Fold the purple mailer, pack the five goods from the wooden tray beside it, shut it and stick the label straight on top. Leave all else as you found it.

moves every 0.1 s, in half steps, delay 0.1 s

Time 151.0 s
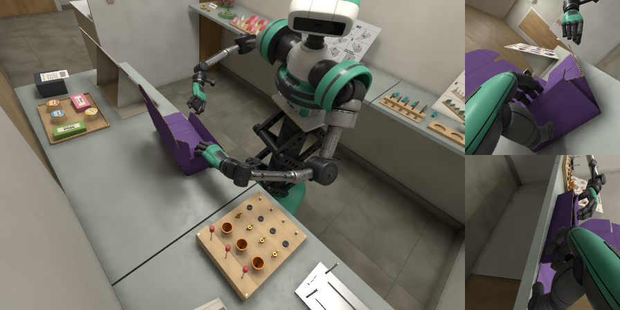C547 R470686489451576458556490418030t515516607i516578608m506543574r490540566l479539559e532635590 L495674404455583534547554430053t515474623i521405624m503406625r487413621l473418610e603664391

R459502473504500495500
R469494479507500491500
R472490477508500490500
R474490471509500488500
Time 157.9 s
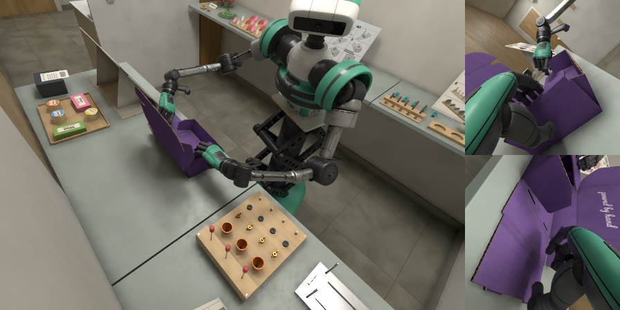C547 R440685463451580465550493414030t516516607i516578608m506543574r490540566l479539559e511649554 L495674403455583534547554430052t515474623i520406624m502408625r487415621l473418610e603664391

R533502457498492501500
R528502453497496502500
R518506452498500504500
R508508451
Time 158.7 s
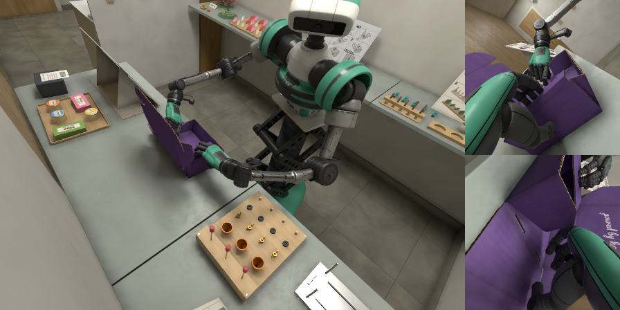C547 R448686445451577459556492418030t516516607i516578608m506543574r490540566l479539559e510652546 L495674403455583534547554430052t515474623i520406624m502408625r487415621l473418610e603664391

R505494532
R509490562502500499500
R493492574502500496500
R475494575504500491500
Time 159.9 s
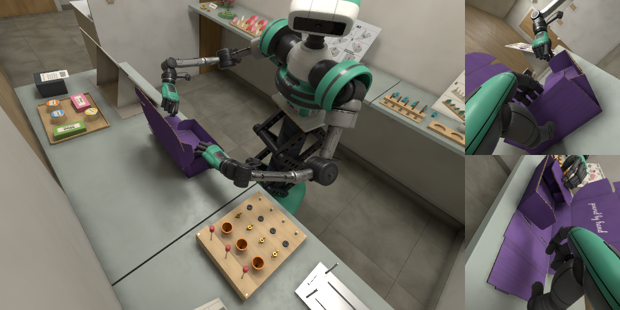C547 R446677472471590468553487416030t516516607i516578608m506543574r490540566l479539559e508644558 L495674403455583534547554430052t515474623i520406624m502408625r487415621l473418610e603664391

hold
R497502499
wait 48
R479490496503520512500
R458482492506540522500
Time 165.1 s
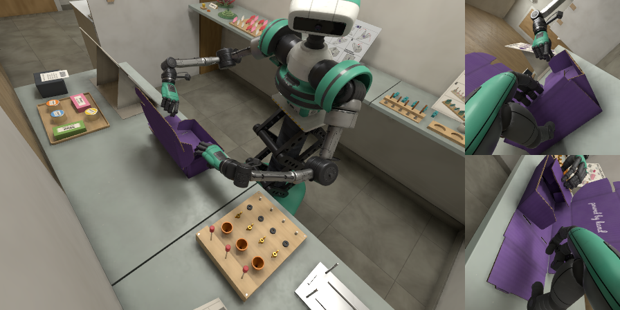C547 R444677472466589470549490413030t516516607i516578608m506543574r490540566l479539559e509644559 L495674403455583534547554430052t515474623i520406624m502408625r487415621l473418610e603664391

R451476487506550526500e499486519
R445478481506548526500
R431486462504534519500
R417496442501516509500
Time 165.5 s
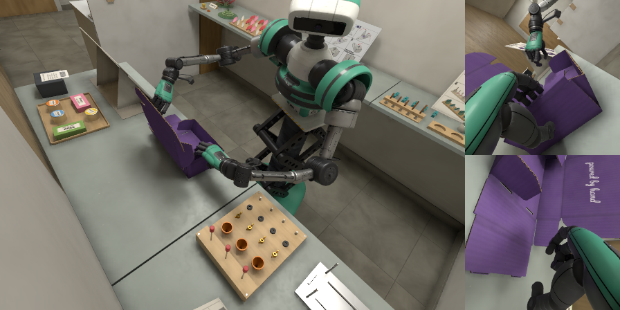C547 R434672470446583487522499403030t516516607i516578608m506543574r490540566l479539559e508642560 L495674403455583534547554430052t515474623i520406624m502408625r487415621l473418610e603664391

R411502432500506504500
R418508432499502503500
R450524446497500502500
R484542461496500500500
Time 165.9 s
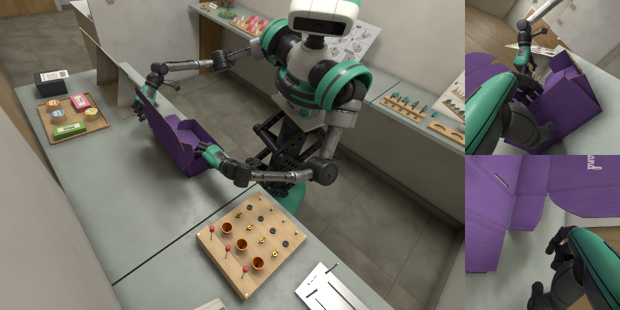C547 R417673457444582489518499402030t516516607i516578608m506543574r490540566l479539559e501640540 L495674403455583534547554430052t515474623i520406624m502408625r487415621l473418610e603664391

R506554475493500500500
R512552481493500500500
R510536489
R503514494
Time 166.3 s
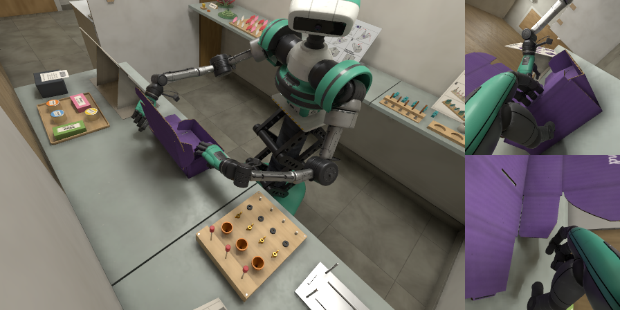C547 R418683452444582486518495402030t516516607i516578608m506543574r490540566l479539559e503643534 L495674403455583534547554430052t515474623i520406624m502408625r487415621l473418610e603664391

hold
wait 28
R501502497
R514502496
R527504495500496500500
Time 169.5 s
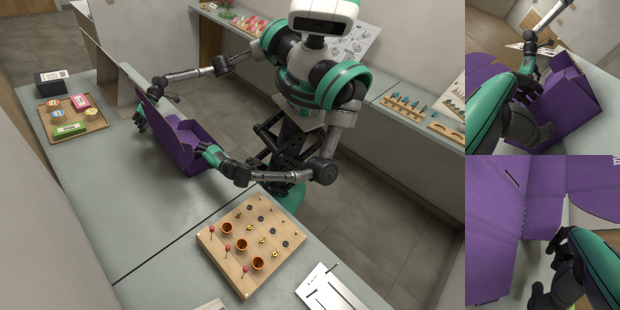C547 R418684452444582485518495402030t516516607i516578608m506543574r490540566l479539559e503644534 L495674403455583534547554430052t515474623i520406624m502408625r487415621l473418610e603664391

R532510502500490500500
R529516513500484500500
R524516521502480499500
R520512526503478501500
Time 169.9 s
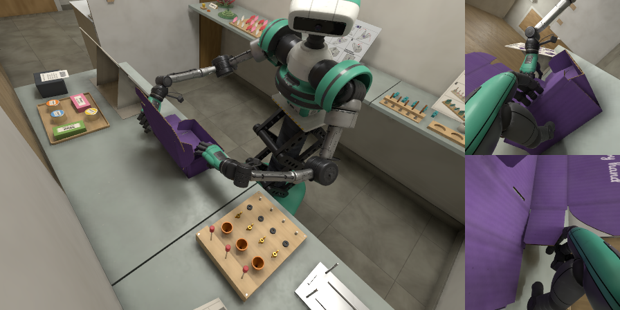C547 R424683452445581481524493403031t516516607i516579608m506543574r490540566l479539559e505646539 L495674403455583534547554430052t515474623i520406624m502408625r487415621l473418610e603664391

R519500524502478503500i500499499
R523490519500476504500
R528486512500476504500
R531490505499476503500
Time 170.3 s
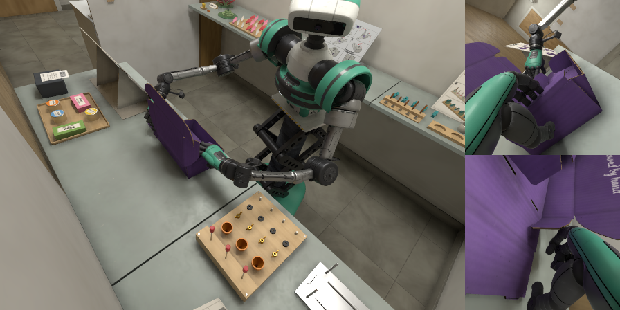C547 R429684457448581473539495408030t516516607i516578607m506543574r490540566l479539559e506646544 L495675403455583534547554430052t515474623i520406624m502408625r487415621l473418610e603664391

R536496498499476503500
R537498488499476503500i500501500
R538500478498476501500
R536502470498478501500
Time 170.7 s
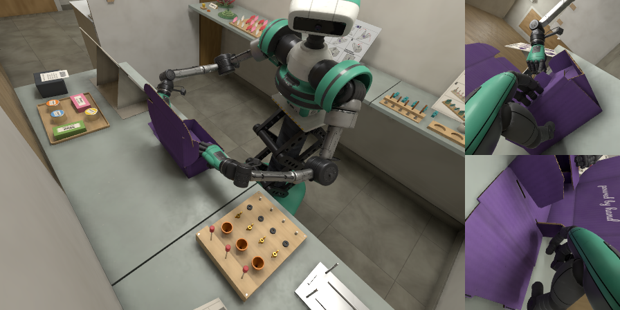C547 R437682457451579464554495416030t516516607i516578607m506543574r490540566l479539559e507647547 L495675403455583534547554430052t515474623i520406624m502408625r487415621l473418610e603664391

R533502465497486502500i500501501
R531502461
R523504456499500503500
R514508452499500503500e498502480
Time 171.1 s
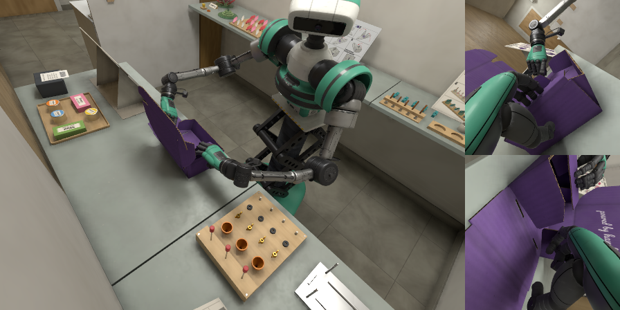C547 R444682450454578457563494422030t516516607i516579608m506543574r490540566l479539559e508649545 L495675403455583534547554430052t515474623i520406624m502408625r487415621l473418610e603664391

R504508451498500504500
R497508455
R495506473
R497502495
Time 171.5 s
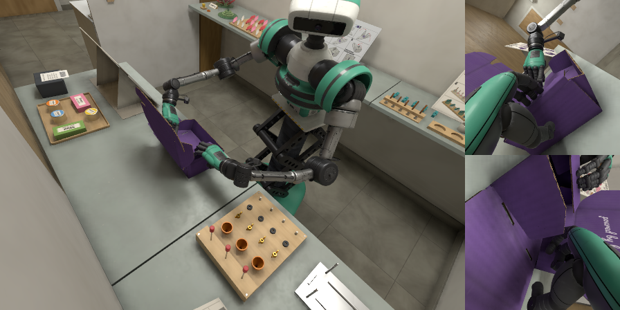C547 R446683440452577457563495422030t516516607i516579608m506543574r490540566l479539559e507649540 L495675403455583534547554430052t515474623i520406624m502408625r487415621l473418610e603664391

R503496528502500499500
R503490556502500496500
R485492569502500496500
R468496568503500494500
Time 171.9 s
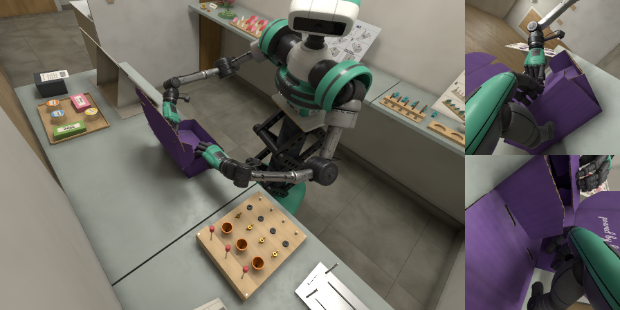C547 R446682445453577457563495422030t516516607i516579608m506543574r490540566l479539559e508649544 L495675403455583534547554430052t515474623i520406624m502408625r487415621l473418610e603664391

R469488562507500484500i500499500
R482472557511502475500
R493466555513502471500
R495468551514502473500
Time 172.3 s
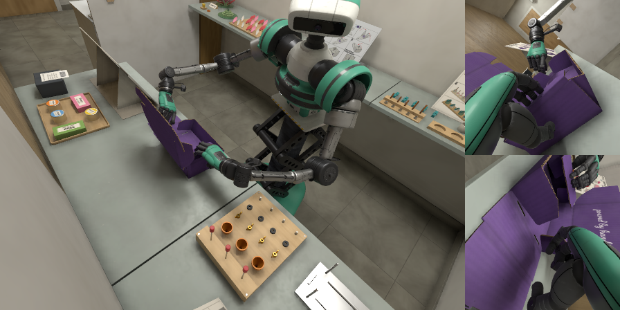C547 R442679459461583461562492422030t516516607i516578608m506543574r490540566l479539559e506645548 L495675403455583534547554430052t515474623i520406624m502408625r487415621l473418610e603664391

R498480532510502482500
R497494511
hold
hold
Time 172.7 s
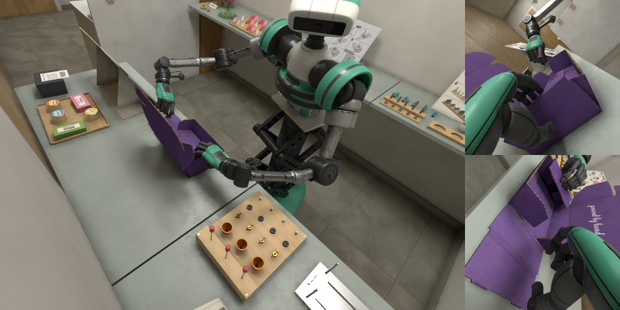C547 R442675466472590467560490420030t516516607i516578608m506543574r490540566l479539559e504641549 L495675403455583534547554430052t515474623i520406624m502408625r487415621l473418610e603664391

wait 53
Rt500499501i500502502
Rt501495508i499508510
Rt501486515i498518516
Rt499477514i500522512
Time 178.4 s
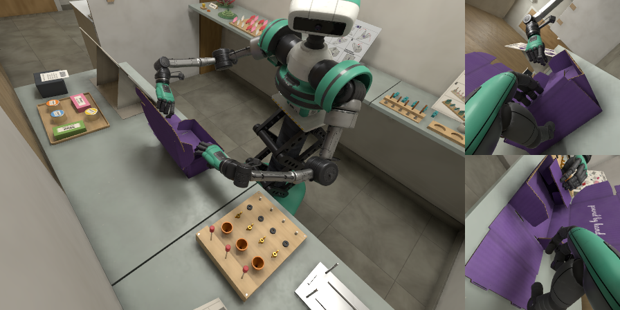C547 R442675466472590467560490420033t516514610i516582612m506543574r490540566l479539559e504641549 L495675403455583534547554430052t515474623i520406624m502408625r487415621l473418610e603664391

Rt497479507i501516504
Rt500487501i501508500
Rt499495499
hold
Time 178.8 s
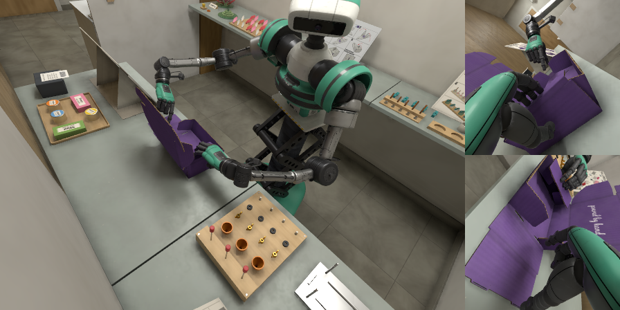C547 R442675466472590467560490420070t515490623i515605624m506543574r490540566l479539559e504641549 L495675403455583534547554430052t515474623i520406624m502408625r487415621l473418610e603664391

Rt499499500
hold
R499500498500502496500
R500496496497512476500
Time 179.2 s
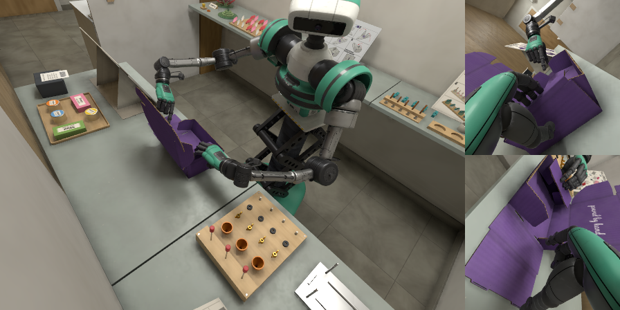C547 R442675466472590467559490420072t515488623i515606624m506543574r490540566l479539559e504641549 L495675403455583534547554430052t515474623i520406624m502408625r487415621l473418610e603664391

R501490490494524455500
R503488489494532443500
R505490488495534440500
R504490491495534440500
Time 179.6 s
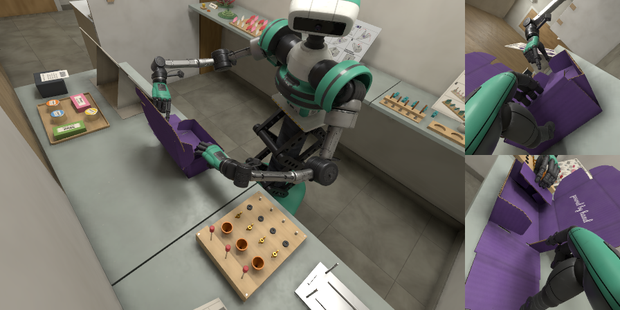C547 R444673465500594467533469411072t515488623i515606624m506543574r490540566l479539559e502641544 L495675403455583534547554430052t515474623i520406624m502408625r487415621l473418610e603664391

R504490491495532440500
R504492491494532443500e500500496
R506492490494532443500
R505494492496532442500
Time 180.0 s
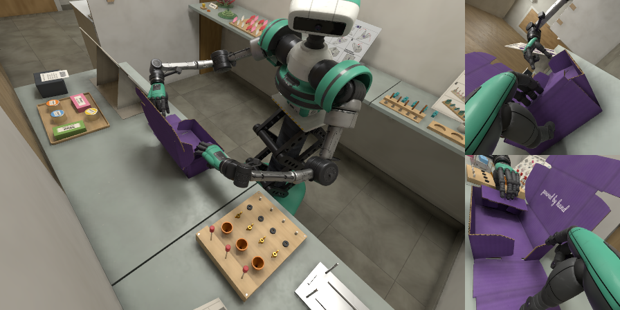C547 R446670463527588461501459409072t515488623i515606624m506543574r490540566l479539559e502641542 L495675403455583534547554430052t515474623i520406624m502408625r487415621l473418610e603664391

R506494490495532440500
R506494490493534441500
R507494491494534443500
R509496495494532443500
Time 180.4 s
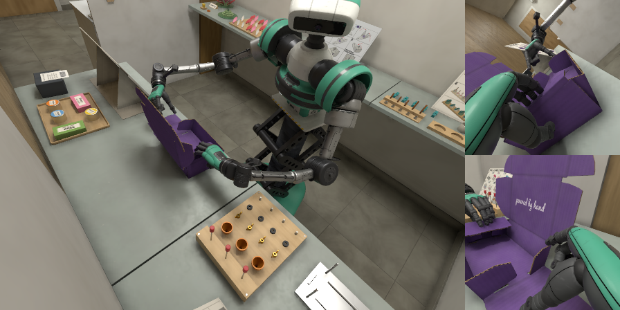C547 R449668460552567447458466416072t515488623i515606624m506543574r490540566l479539559e505645545 L495675403455583534547554430052t515474623i520406624m502408625r487415621l473418610e603664391

R509494492495532440500
R509496492495532440500
R511496491494532443500e527520538
R519500482495528452500
